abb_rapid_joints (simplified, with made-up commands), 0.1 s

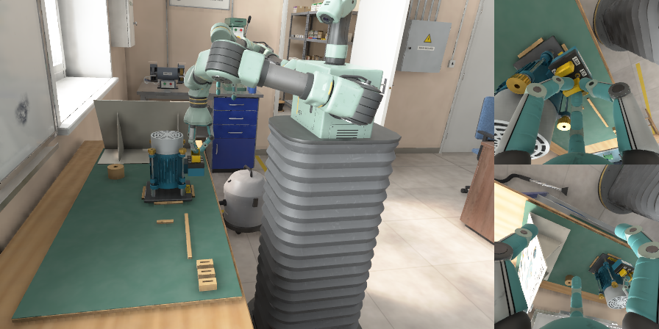R joints 136 79 -112 122 -120 133 89, 332 -412 315, 0 0 -100, 9 100 0, 118, tips 0 -67 147, 58 33 147, -58 33 147. L joints 105 -5 -109 87 -97 85 -120, 444 -107 181, 0 0 -100, -100 2 0, 10, tips 0 13 145, 11 -7 146, -12 -7 146. Torso joints 448. Base. Camera 541 1053 576, -22 -91 -36, -98 21 6
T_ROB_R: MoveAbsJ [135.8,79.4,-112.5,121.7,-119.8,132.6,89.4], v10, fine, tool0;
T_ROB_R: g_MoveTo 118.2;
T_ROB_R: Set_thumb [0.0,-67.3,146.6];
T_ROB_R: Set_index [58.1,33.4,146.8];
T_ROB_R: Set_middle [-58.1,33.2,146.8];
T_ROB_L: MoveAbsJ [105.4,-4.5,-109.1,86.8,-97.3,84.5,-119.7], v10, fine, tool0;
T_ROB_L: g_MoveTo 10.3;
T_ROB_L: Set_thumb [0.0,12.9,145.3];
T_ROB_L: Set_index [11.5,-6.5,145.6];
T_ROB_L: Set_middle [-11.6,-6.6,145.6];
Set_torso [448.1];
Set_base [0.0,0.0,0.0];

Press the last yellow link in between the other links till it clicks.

T_ROB_R: g_MoveTo 118.7;
T_ROB_R: Set_thumb [0.0,-68.0,146.6];
T_ROB_R: Set_index [59.0,33.4,146.7];
T_ROB_R: Set_middle [-59.1,33.4,146.6];
T_ROB_L: MoveAbsJ [105.1,-4.5,-109.2,86.9,-97.5,84.3,-119.5], v20, fine, tool0;
T_ROB_L: g_MoveTo 0.0;
T_ROB_L: Set_thumb [0.0,6.2,141.5];
T_ROB_L: Set_index [0.7,-1.2,139.9];
T_ROB_L: Set_middle [-1.0,-1.2,139.8];
Set_base [0.1,0.1,0.0];
